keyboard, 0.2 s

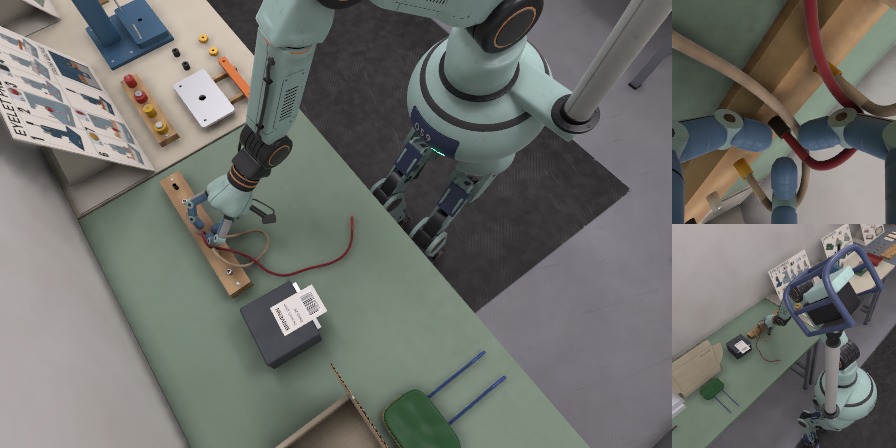R -303 810 343, -60 67 -44, -47 -74 -48, 21, tips 0 -17 132, 16 10 132, -16 10 132. Base. Camera 856, -3 91 41, 100 4 0

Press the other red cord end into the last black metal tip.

> r1 thumb 0 -1 1 index -2 0 1 middle 2 -1 0
